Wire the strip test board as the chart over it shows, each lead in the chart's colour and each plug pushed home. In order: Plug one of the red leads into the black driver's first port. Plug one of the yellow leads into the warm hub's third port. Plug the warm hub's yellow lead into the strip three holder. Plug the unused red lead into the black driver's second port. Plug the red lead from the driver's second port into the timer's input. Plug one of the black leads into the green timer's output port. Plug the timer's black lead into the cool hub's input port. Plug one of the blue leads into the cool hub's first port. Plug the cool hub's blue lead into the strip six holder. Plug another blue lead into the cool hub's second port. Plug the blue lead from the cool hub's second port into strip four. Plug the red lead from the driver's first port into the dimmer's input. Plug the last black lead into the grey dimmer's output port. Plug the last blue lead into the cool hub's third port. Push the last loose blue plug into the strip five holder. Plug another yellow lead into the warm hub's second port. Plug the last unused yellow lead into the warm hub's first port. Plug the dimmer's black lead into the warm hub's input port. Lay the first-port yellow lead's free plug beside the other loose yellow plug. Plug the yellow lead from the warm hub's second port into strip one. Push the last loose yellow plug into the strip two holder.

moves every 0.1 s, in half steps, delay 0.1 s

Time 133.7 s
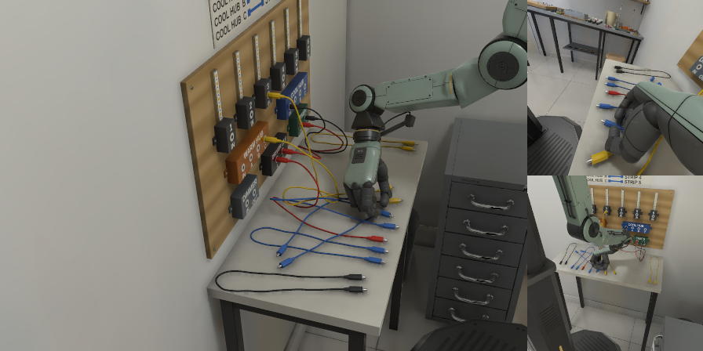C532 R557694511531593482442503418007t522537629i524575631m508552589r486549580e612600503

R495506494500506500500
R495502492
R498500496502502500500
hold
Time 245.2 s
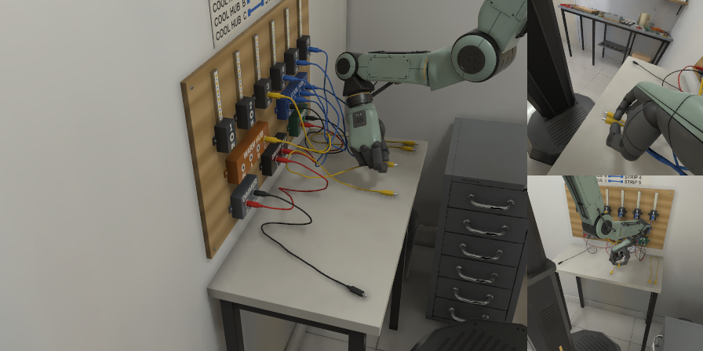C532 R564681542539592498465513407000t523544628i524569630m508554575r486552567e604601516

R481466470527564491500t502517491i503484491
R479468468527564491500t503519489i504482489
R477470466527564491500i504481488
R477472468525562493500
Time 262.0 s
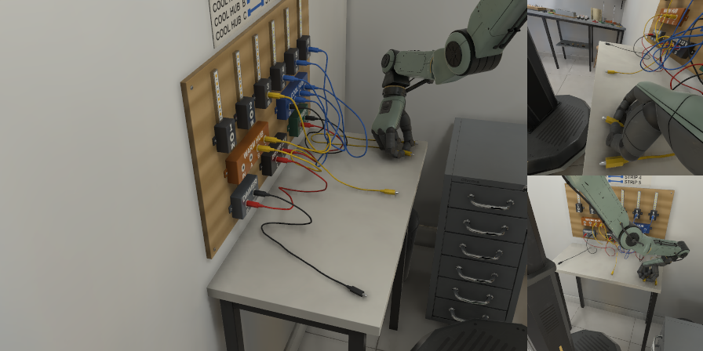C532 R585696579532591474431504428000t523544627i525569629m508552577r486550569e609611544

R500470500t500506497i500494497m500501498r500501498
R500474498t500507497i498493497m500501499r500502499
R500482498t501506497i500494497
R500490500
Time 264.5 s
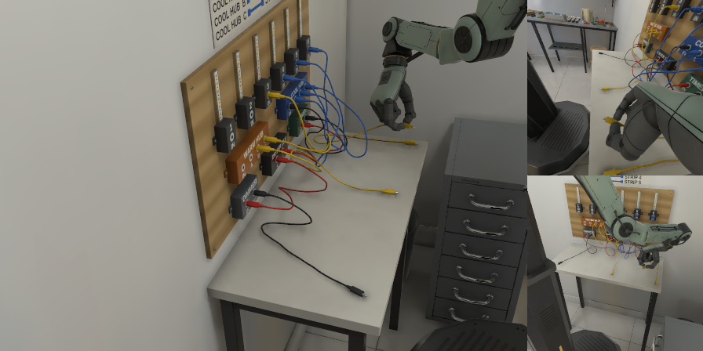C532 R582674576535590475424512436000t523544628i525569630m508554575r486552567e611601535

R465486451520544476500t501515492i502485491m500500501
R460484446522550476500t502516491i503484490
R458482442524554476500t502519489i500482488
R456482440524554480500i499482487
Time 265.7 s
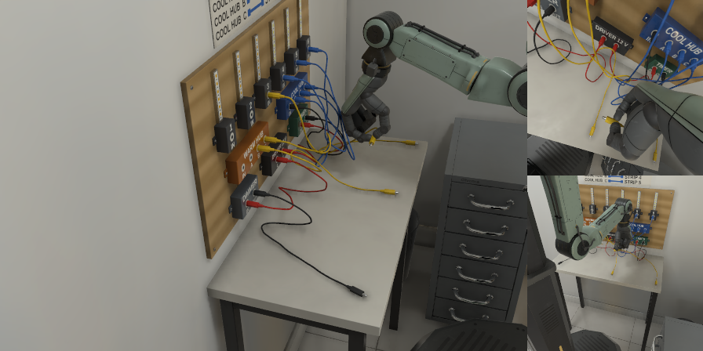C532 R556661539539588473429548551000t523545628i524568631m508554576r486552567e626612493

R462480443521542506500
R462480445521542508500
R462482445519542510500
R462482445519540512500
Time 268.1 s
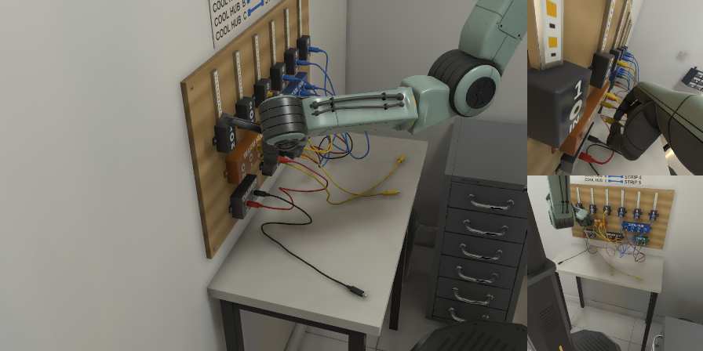C532 R495647495476593528540483590000t522545628i524569631m508555574r486552566e582600477

hold
R494500503
R490502505
R490500503500502502500
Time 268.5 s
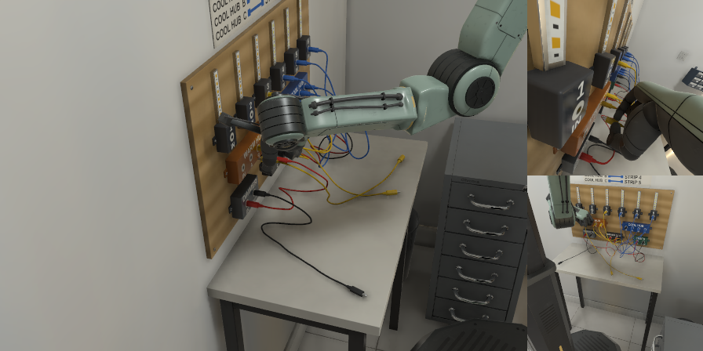C532 R495647495476593528539483590000t522545628i524569631m508554575r486552567e582600477

R492500503
R490498505
R486498505
R486498505502500502500
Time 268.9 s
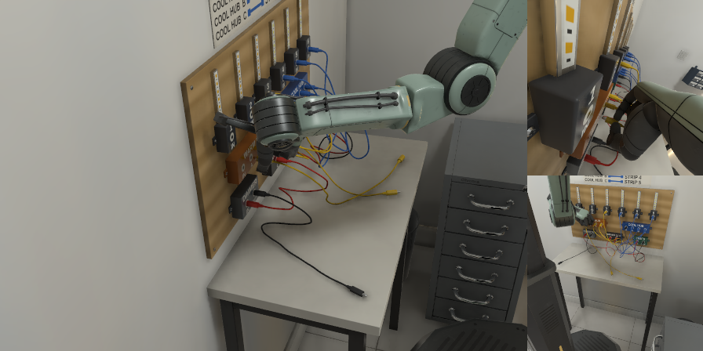C532 R492647496476593528540483590000t522545628i524569631m508554575r486552567e580599477

R488498505
R488498505502498504500
R486498505501498506500t502512494i502488493
R486498505t503514493i503486492
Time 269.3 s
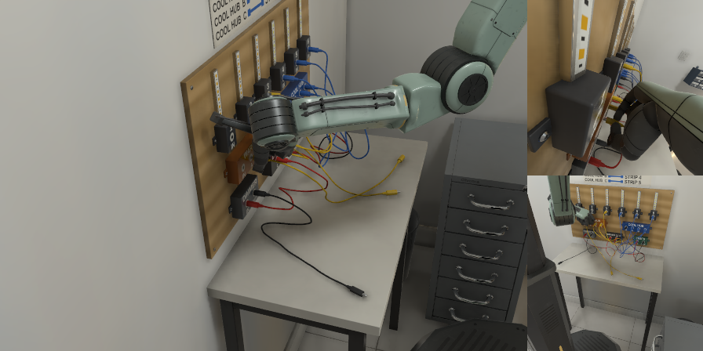C532 R490647497474592529540483590000t521545628i524569631m508554575r486552567e578598477

R484498506500500504500t504516492i503484491
R484500506t505517490i504483489
R482498504t506519489i502480487
R482498502500498502500t507520488i502479486
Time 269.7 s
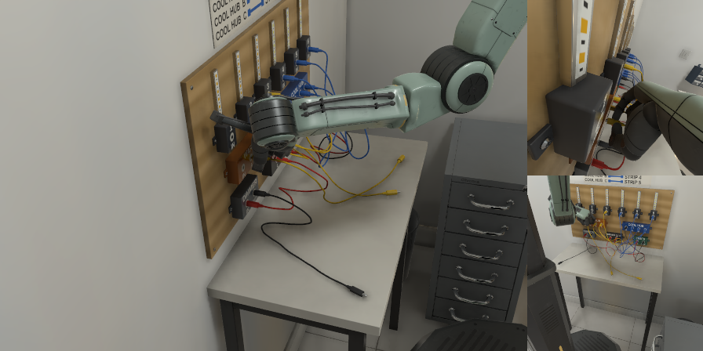C532 R489647497472591530541483590000t519546628i525569631m508554575r486552567e578598477

R484498504i504480487
R490498503
hold
hold
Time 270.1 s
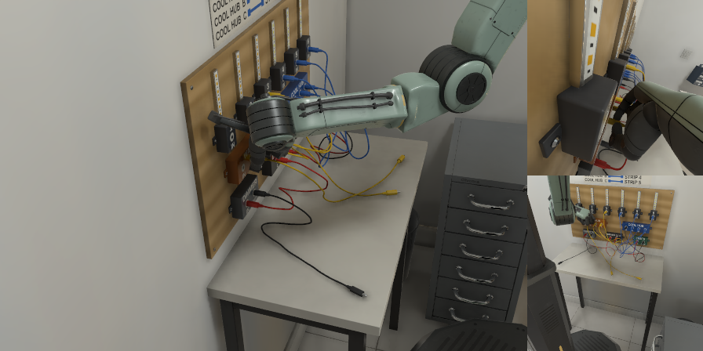C532 R488647497471591530540483590000t519546628i525569631m508554575r486552567e577598477

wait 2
R492498503t506514493i503485491
R494498503t502504498i501495498
R494496501t499500500i498500500
R494496501500500500500t499499500i496501500
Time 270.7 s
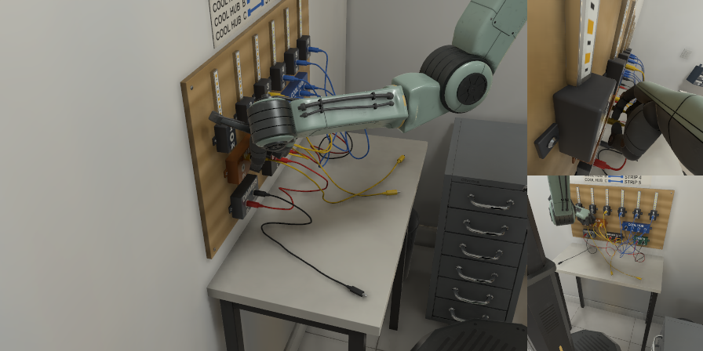C532 R488647498471591530540483590000t519546628i528569632m508554575r486552567e578598477

Rt500499500
R500500498t501499500i500501500
R509498493498494500500t501496500i500504499
R517494490496486500500t501493500i499506499m500499505r500498504
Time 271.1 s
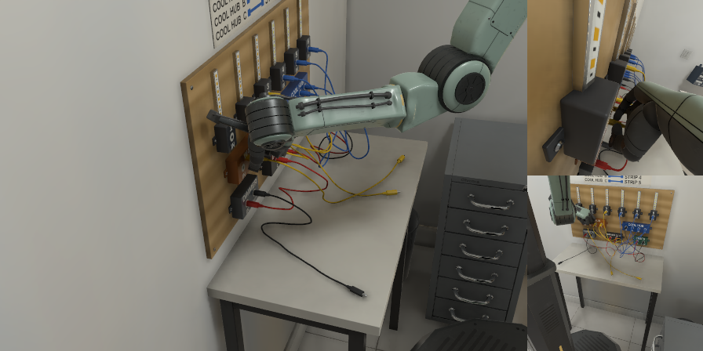C532 R488646498471591530540483590000t519544628i524571632m508554575r486552567e577598477

R528492483494474499500t502495500i499505498m500499507r500499506
R538492478492462497500t502497500i499502499m500500507r500499506
R546498473491448493500t502499500i500499500m500500507r500499506
R549504471491440491500m500500507r500498505
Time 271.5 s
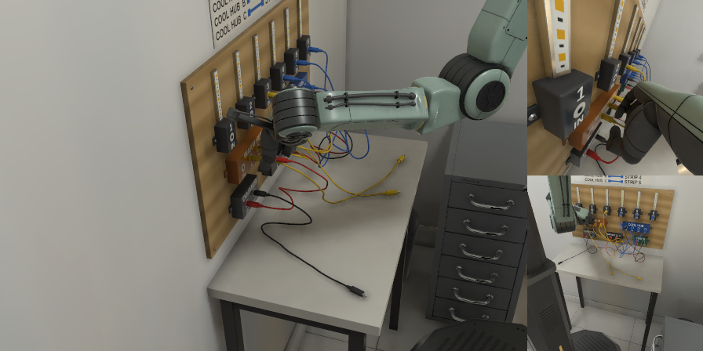C532 R493645493468593519522487597007t521538628i523577630m508553582r486551573e590604480

R555512468489432489500m500499505r500498505
R557520466489426487500m500500502
R555526462491422487500m500500501
R552530461491422487500
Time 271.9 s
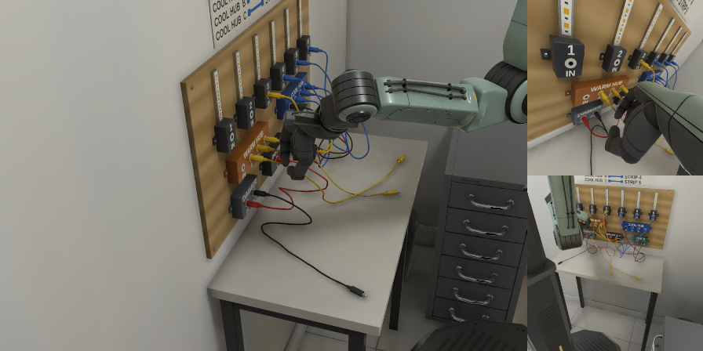C532 R505648485473596496471495596007t522538628i524575631m508552589r487548579e613611488

R548532461491426487500
R544534461491430489500
R538538462491432491500
R530540463491434493500
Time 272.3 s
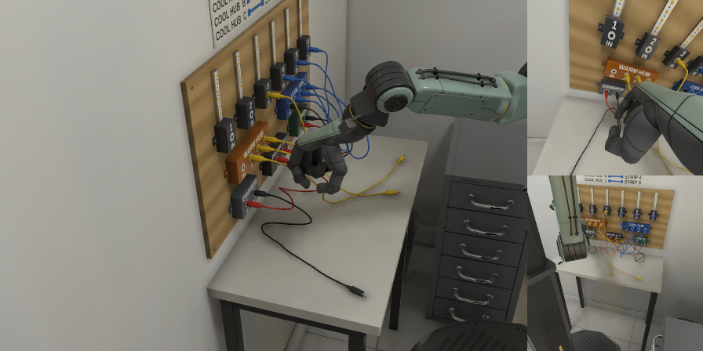C532 R517654476490597479424506564007t522538628i524575631m508553589r486548579e630611494

R526540463491438493500
R521542464491440495500
R517546464492440497500
R513546465492440497500
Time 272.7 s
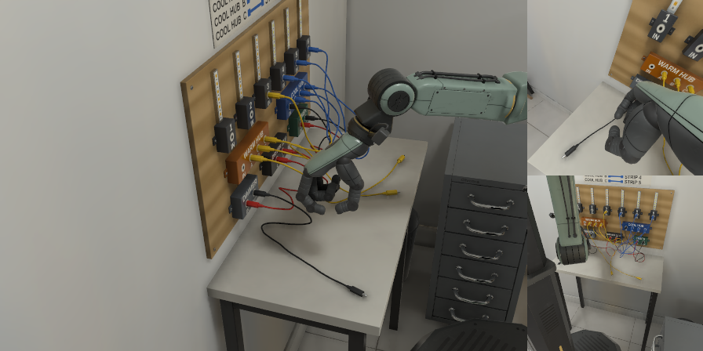C532 R524663467507596474403513520007t522538628i524575631m508553589r486548579e635611494

R511546467490442499500
R509546467488442499500
R507548469488442501500
R503548472486442503500
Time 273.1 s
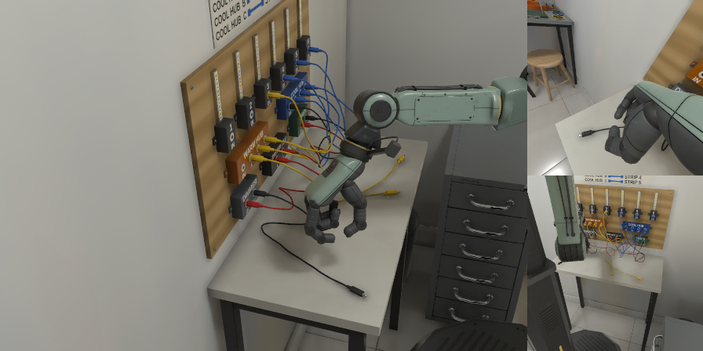C532 R527673459520594474404513474007t522538628i524575631m508553589r486548579e629611493

R503548474484444504500
R502546478484450504500
R500542484484458504500
R501534490488470503500
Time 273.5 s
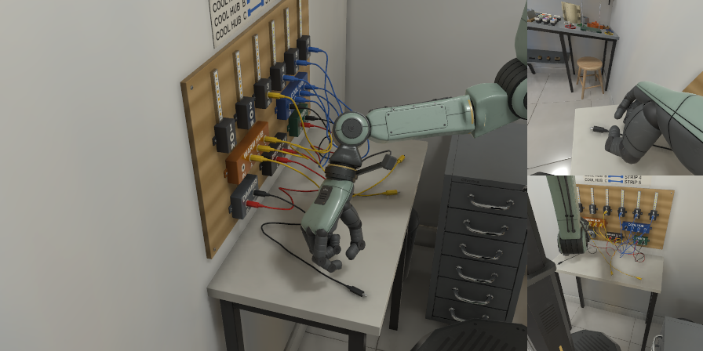C532 R528683453528593475423506436007t522538628i524575631m508553589r486548579e617611493

R500522496492482501500
R500510500496492500500
hold
hold
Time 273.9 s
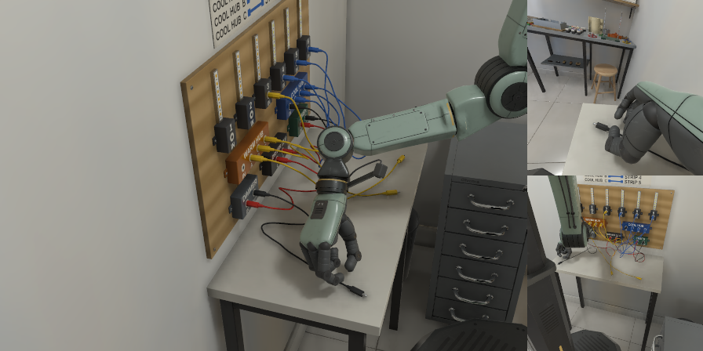C532 R528688452530591473434500425007t522538628i524575631m508553589r486548579e609610493

R507508493
R515516488502502498500
R517524486504502496500
R517528486504502496500
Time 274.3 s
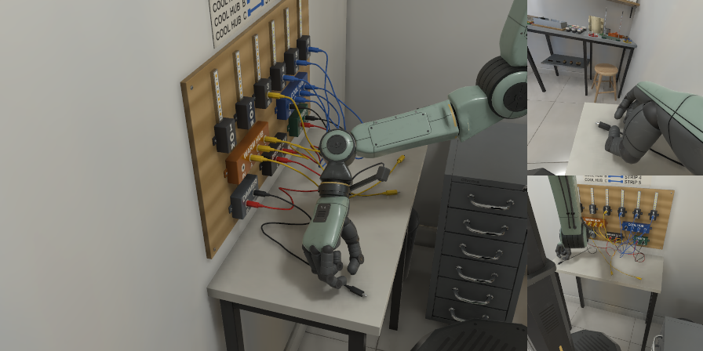C532 R530690451531591474434501425007t522538628i524575631m508553589r486548579e610610493

R511528491
R506522497i500498500
R500512500i500499499
Rt501504499i501495498m500500498r500500498
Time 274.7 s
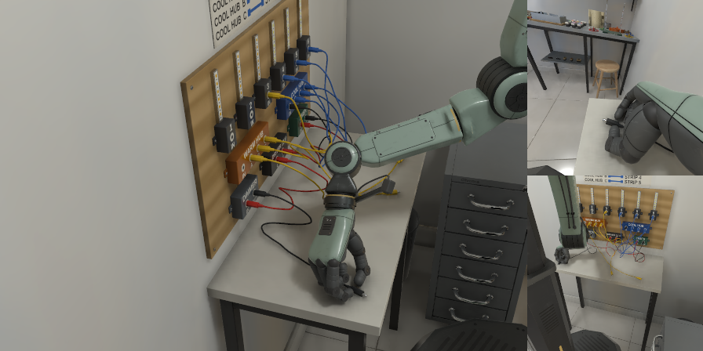C532 R533696449533591475433503425007t522538628i524575631m508553589r486548579e609610492

Rt500502500i500499500m500500501r500500501
Rt500502499i500498499m499500500r500501500
Rt501505498i501495498m500500497r500501497
Rt500499501i500499501m500500501r500500501
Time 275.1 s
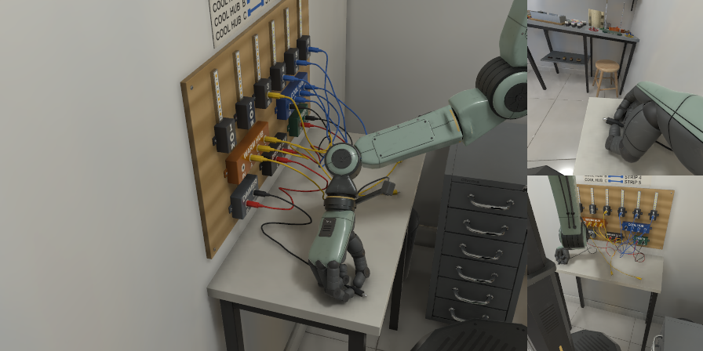C532 R533696449532591475433503426003t522540628i524572630m508552589r486548579e609610492

Rt500502502i500497502m500500502r500499502
Rt500501500i500499500m500500502r500499502
Rt501510495i502491495m500500497r500500497
Rt502517490i503485490
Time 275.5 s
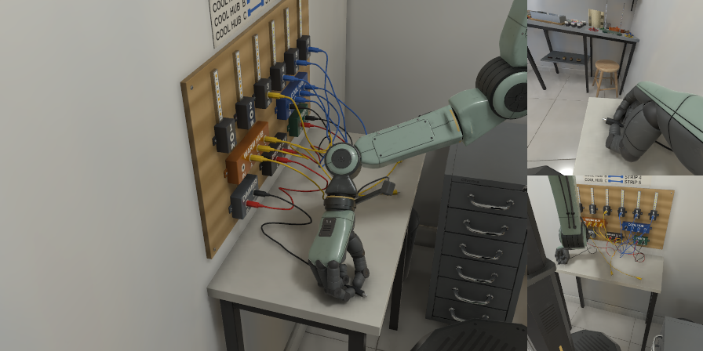C532 R533696449532591475433503426000t522542629i524569631m508552589r487548580e609610492

Rt502517490i503484490m500500496r500500496
Rt503519491i503482490m500500496r500500496
Rt502515493i502485492m500500496
Rt502511496i501489495m500500496r500500497
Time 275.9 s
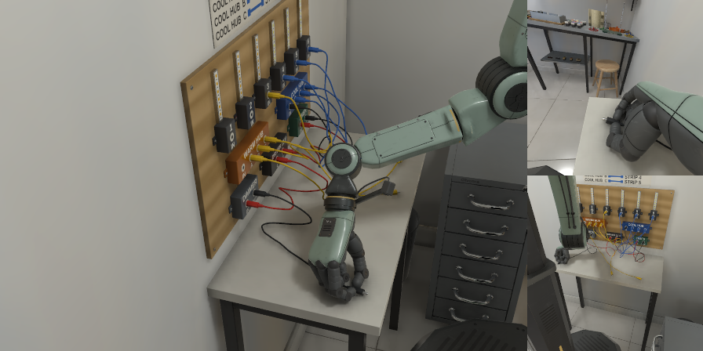C532 R533696449532591475433503426000t522544627i526568630m508552584r487548575e609610492

Rt502507497i502492496m500500496r500501497
R500498500m500500496r500501497
R500494500m500500497r500501497
R500486500m500501497r500501497
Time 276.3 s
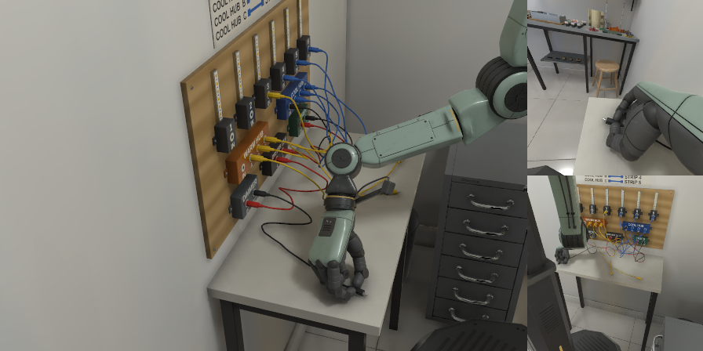C532 R533696449532591475433503426000t523544628i525568630m508552579r486549571e609610492

R502476500
R502470500
R500474500m500501499r500502499
R498480500
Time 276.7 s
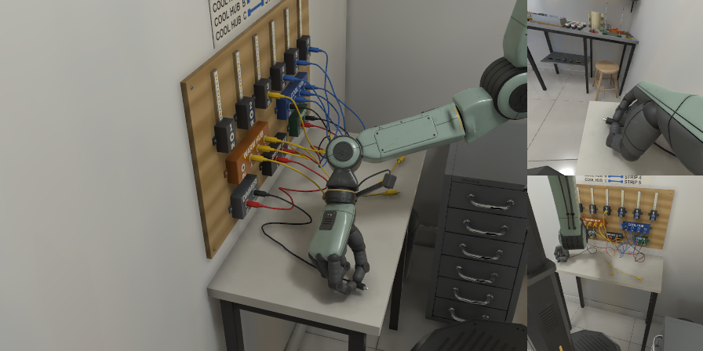C532 R533691449532591475433503426000t523544628i525568630m508553576r486550568e612611492

R500490500
hold
hold
hold
